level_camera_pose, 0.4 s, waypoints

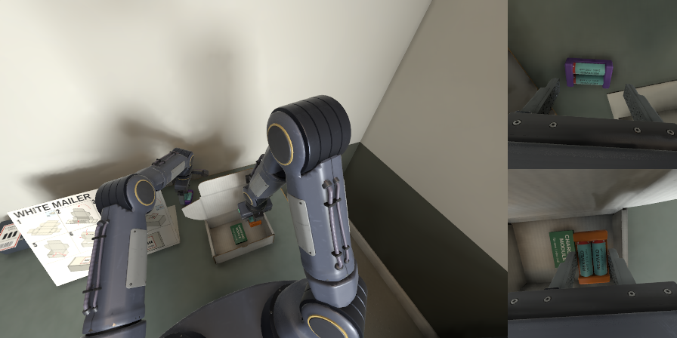R -3 676 381, -7 98 20, 94 0 35, 44. L -314 732 530, -20 98 0, 0 0 -100, 90. Base. Camera 788, 0 73 68, 100 0 0
R499669345493598520594500535044 L422683383480598500500500400090 B500500500

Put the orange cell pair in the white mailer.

R499687345493598519593500536041 L421683383 B499499500
